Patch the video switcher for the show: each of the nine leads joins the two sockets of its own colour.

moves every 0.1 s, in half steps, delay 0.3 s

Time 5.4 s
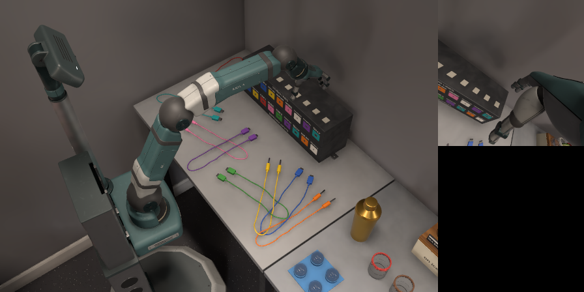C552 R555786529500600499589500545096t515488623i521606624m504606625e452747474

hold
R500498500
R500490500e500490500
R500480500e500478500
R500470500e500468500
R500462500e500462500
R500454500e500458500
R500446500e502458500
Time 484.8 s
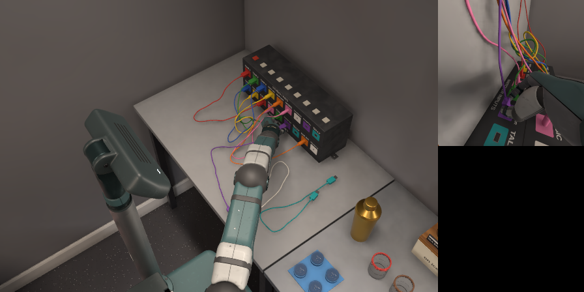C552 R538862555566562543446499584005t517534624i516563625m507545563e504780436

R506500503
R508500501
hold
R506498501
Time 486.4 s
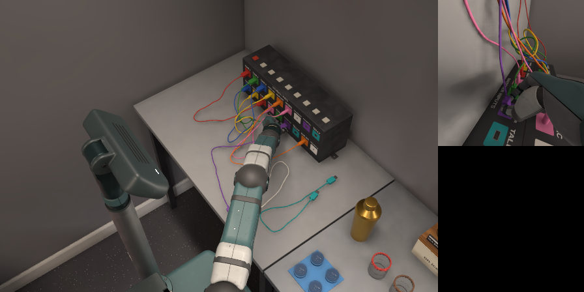C552 R540862555566562542447500585003t518536624i515564626m507545563e504781436

R524500503t501531485i505464483
R530500502t502533483i506463481
R534500502500504500500i506462481
R532500502
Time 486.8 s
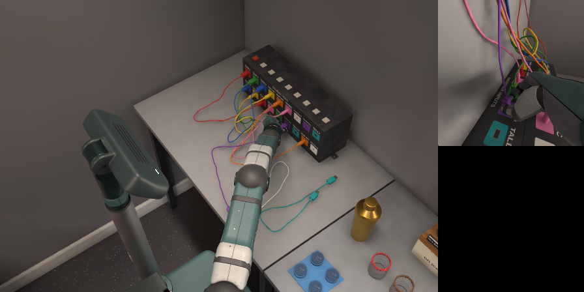C552 R540862555566562541447499585003t518536624i516564626m507545563e504781436

R528502500
hold
hold
R512500502500502500500
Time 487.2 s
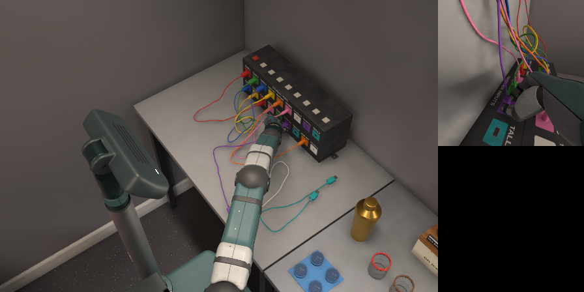C552 R541861555567562541448500585003t518537623i516565626m507545563e505782436

R500500502500500500500
R500500502500500500500t501524489i504471487m500500502
R500498502t499505497i501490496m500499507
R502500502500500500500t498490500i499504499
R500500500t498489501i498506500m500498509
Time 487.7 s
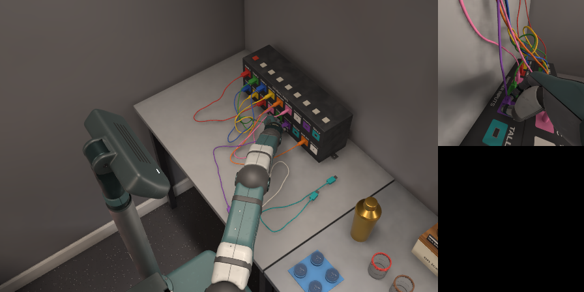C552 R541861555566562541447500585003t517536624i516564626m507545563e504781436

R500498500t498489501i498507501m499500507
Rt499494501i499504501m499501507
R502500500t500499500i500501500
R502496496
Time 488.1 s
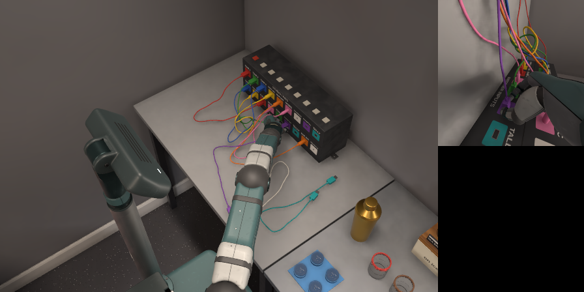C552 R540861556566562541447500585013t515527624i516568625m507543572e504781436

R497478479
R490456456i500499500
R490444424500502500500
R493444398m500500499
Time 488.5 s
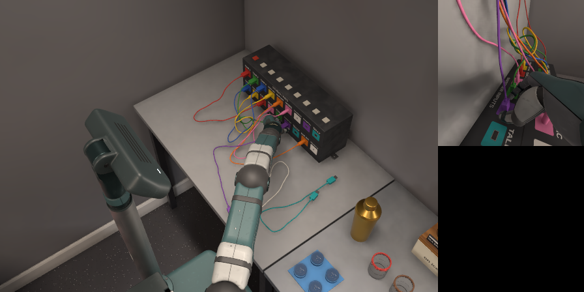C552 R540861555566562541447500585018t515524624i515570626m506544577e504778436

R497450385498504502500
R497456381498504502500m500500498
R493460380498504500500
R489462384500504500500
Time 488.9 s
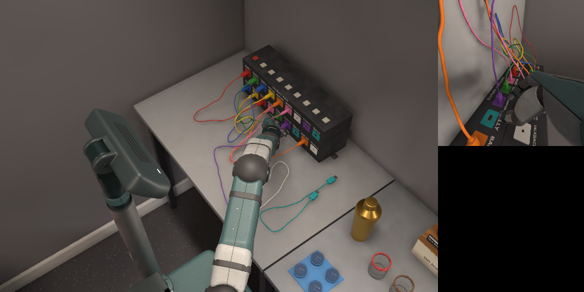C552 R537849538567562541448500585018t515524624i515570626m506544576e503753427

R491470402
R495480431
R499490464
hold
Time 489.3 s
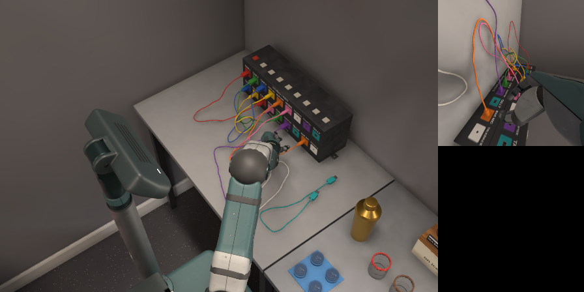C552 R535841516567562540450499586018t515524624i515569626m506544575e501738417

hold
hold
R502500498
hold
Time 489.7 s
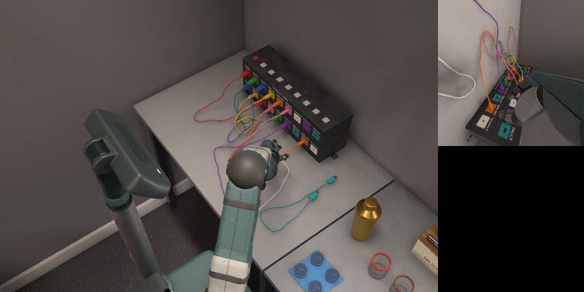C552 R534839506568562539450500587017t515524624i515569626m506544575e500732412

Rt500499500i499502500
Rt500492502i499511502
Rt500479502i499524501
Rt500470500i500529499
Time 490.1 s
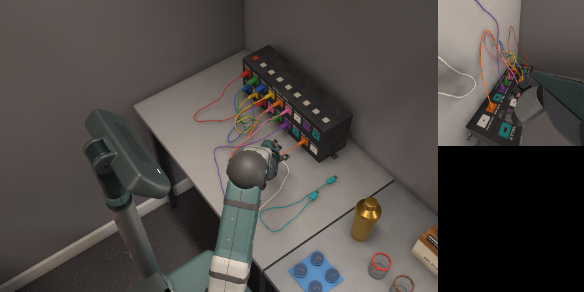C552 R534839506568562539451500587017t515524624i515569626m506544575e500732412

Rt501472497i501525496
hold
hold
Rt500497499
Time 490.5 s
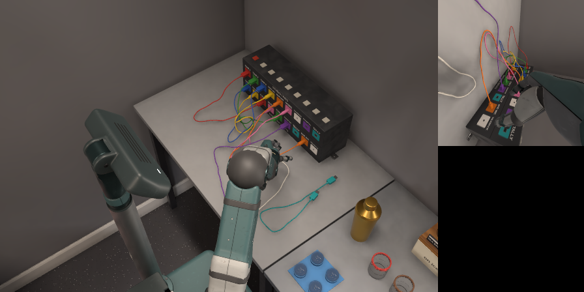C552 R534839506568562539451500587054t515501626i515596626m506544575e500732412

hold
R492508487498502504500t500511501i500489500
R478522465497502510500t500516500
R462538439494504513500t500515498
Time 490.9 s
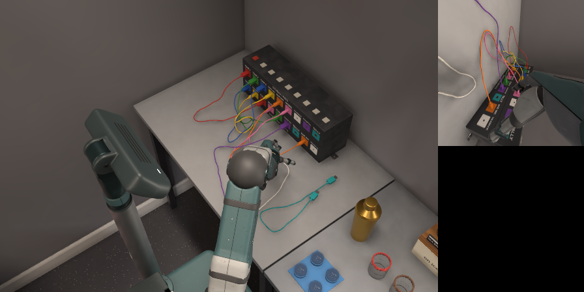C552 R534839506568562539451500587069t515488623i516601625m506544575e500732412

R450552419492504517500t500511493i500491488
R443560408489506519500t500512486i500488482
R442560406489506519500t500510485i500490484
R442560406489506519500t501511489i501491492
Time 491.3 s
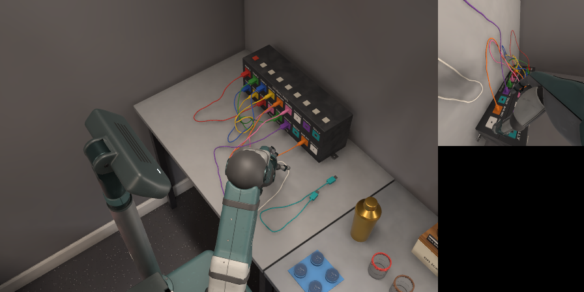C552 R528845497564569535452499588048t516504623i516590625m506544575e499730410

R442562404489506519500t501512494i501490498
R449556415490506517500t501510498i501489500
R458544434492504513500t501509499i501495499
R473526460495502507500t500503500i500499499
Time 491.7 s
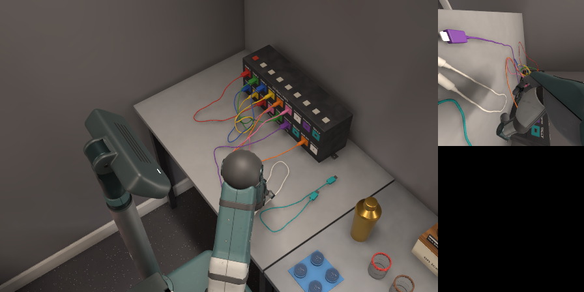C552 R515858476555579528456499590027t516517608i516575608m506544575e496731411

Rt500501499i501494497m500500498
R498502498498500502500t500498500i500497500m500499500
Rt500501500i500498501
R500500500t501506499i501495499m500500499
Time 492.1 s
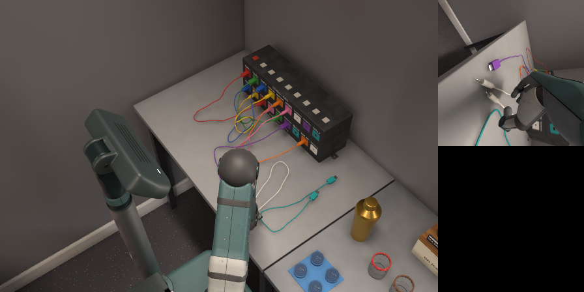C552 R508866464549584523458500591014t517527606i517568607m506544575e495733414

R498504500505492493500t500502500i500500501m500501500
R496514498513480477500t501505498i501495498m500500499
R494526497518476470500t500499501i499503501m500500501
R494536497518476470500
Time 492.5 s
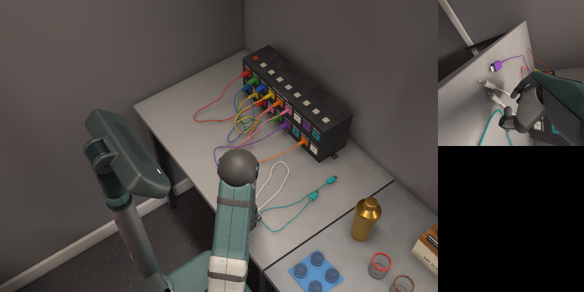C552 R508867464549584523458500591009t517529606i518563607m506543573e495733415

R496536498513482476500
R498530498
R500520498t500505500i500495500
hold
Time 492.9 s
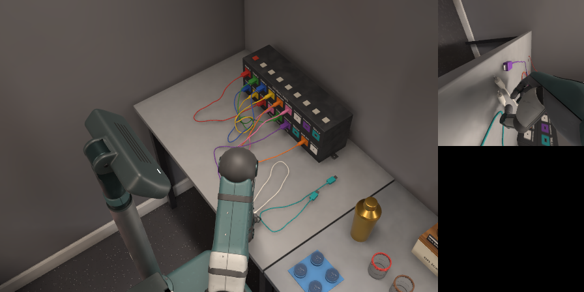C552 R507872464559569541443500582009t518530606i518565608m506543574e495746425

R500504500500500500500
Ri501495500
Ri501495500
Rt501497500i501494500
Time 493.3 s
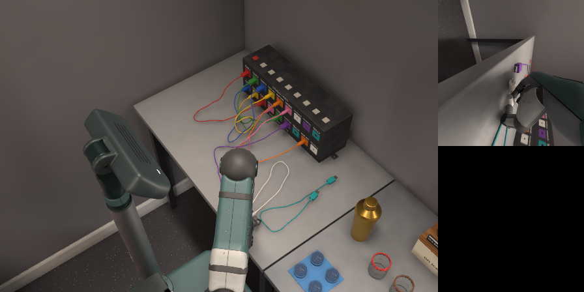C552 R507875464560567543442500581005t517533606i518564608m506543574e495749426

Rt501496500
Rt500496500i501494499
Ri501494499
hold
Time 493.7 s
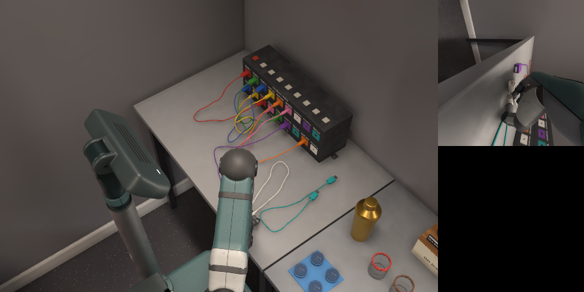C552 R506875464560567544442500581004t518533606i518561609m506543574e495749426

Ri501494499
hold
Ri501495500
Ri500499500
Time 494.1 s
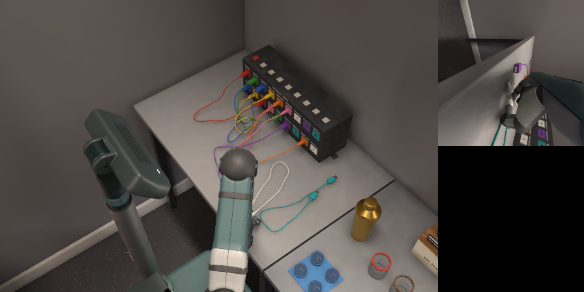C552 R507875464560567544442500581005t517530606i518558608m506543574e495749426

Rt500503499i500497499m500500499
Rt501504499i501496498m500500497
R504506497493506509500
R506506497485518524500m500500497
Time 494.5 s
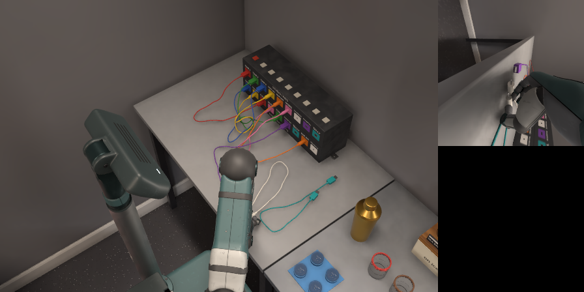C552 R507875464560567544442500581005t517530606i519557608m506543574e495749426

R509506495477532539500t500502499m500500497
R509506495473546553500m500500497
R509506493476558561500m500500497
R509508493482570564500
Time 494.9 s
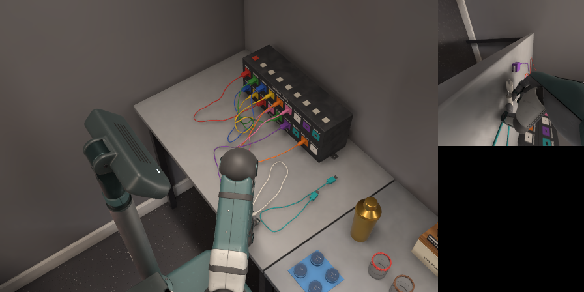C552 R507875464555576534449499586001t518533606i519557607m506543571e496743423

R511508491492582565500i500495499m500500497
R511508491501590567500
R511508491512592564500
R509508489522590561500m500501499
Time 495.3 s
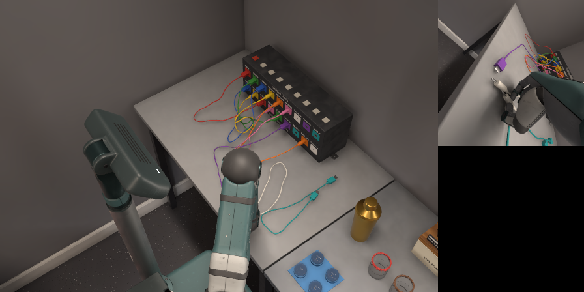C552 R507876462523597503493499600001t518534605i519556607m506543567e498737417

R509508489533584559500
R507508489539574554500
R506508489540558546500
R505508491538542535500
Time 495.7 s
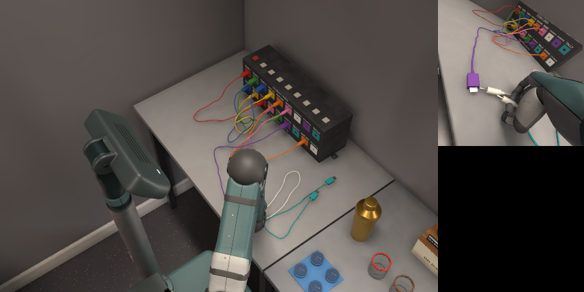C552 R507876461480597515556498583001t518534605i519556607m506544565e502740419

R503508494527526522500
R502508496513512512500
hold
hold
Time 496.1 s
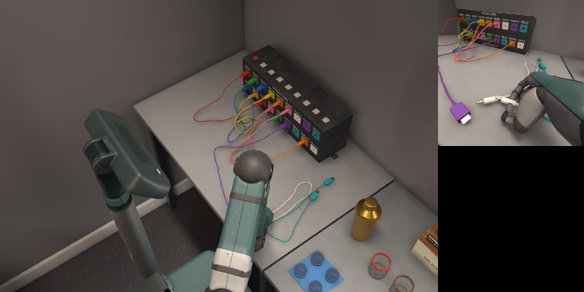C552 R507876461467581548582499558001t518534606i519556607m506544565e505748424

hold
hold
hold
hold
hold
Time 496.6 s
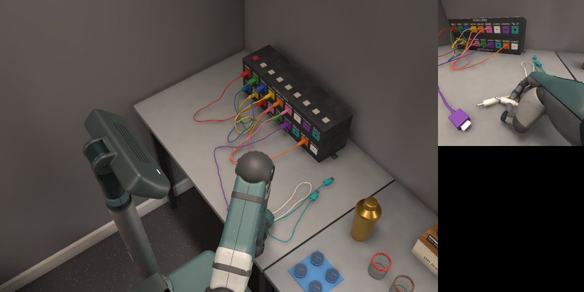C552 R507876461466577555584499554001t518534606i519555607m506544565e506751425

Rt500504498i501494498m500500499
R500504498
R500488498t500505498
R500466498m500501499
R504434502499504506500
R507408509501510510500t500503499i501495498
R514396516502516518500t500502499i501496498m500499501
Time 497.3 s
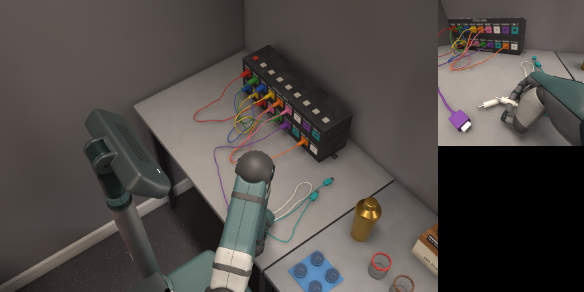C552 R507874461466577554585500553001t518534606i519556608m506544564e505749424

R519398525501522524500m500499503
R524404533500524528500
R525408540500526528500i501495497
R530416552502528533500t500503498i501494497
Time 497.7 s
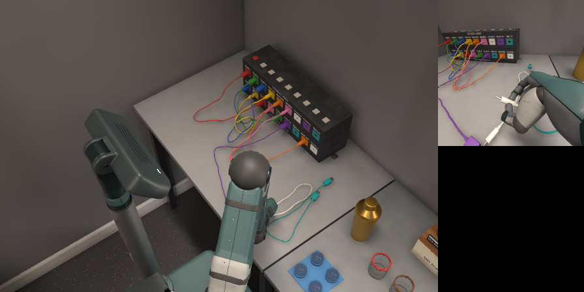C552 R510852465463572559589510544001t518534606i519556609m506544564e500727405

R530426560502530533500t500504498m500500499
R529440556500528530500i501493497m500500498
R522454545501522522500t500505497i501493496
R513474524500512512500m500501498
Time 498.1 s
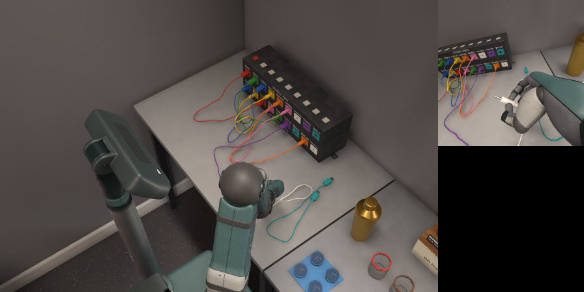C552 R515835474461563567592529527001t518534606i519556609m506544566e497718393

hold
Rt500503498i501495497
Rt500502499i501496498m500500501
R502500502500502502500m500499502
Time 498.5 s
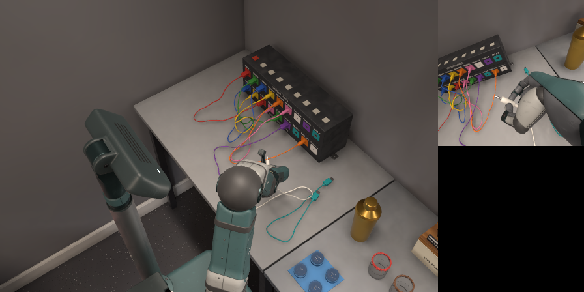C552 R519827482461558572590541515001t518534606i519555609m506545563e495716388

R506500517499508508500m500499503
R511498538498514518500
R519494569494528529500
R526492594491538539500m500500501
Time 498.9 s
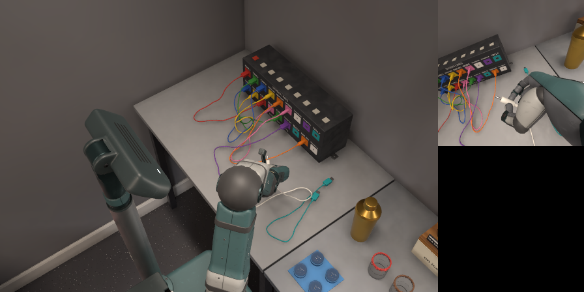C552 R519827482461557572589543514001t518534606i519556609m506545565e495716389

R529492605488544543500t500503498i500495497
R529496603489548541500i501494497m500500499
R530510599489548537500t501504498m500500498
R532528595488546533500i502493496m500500497
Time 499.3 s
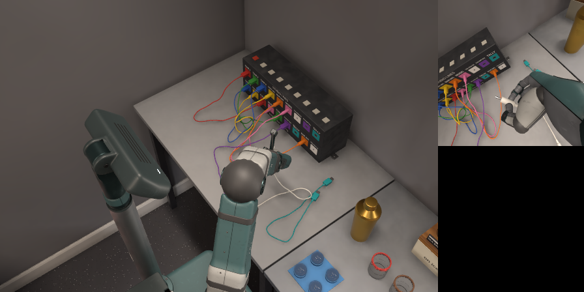C552 R524825502466552579574566488001t518534606i519556609m506544567e498722399

R532542593488544529500t501505497i501493496m500501498
R532550593489544525500m500501498
R535554587491534519500
R540554582496524512500
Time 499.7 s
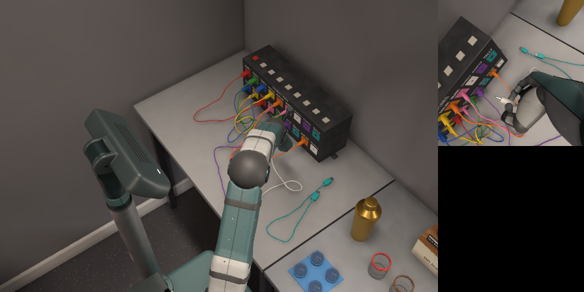C552 R530829520479553582550578463001t518534606i520555609m506544564e501732412

R536542561499514504500
R527526538
R514508518
Rt500503498i501495497
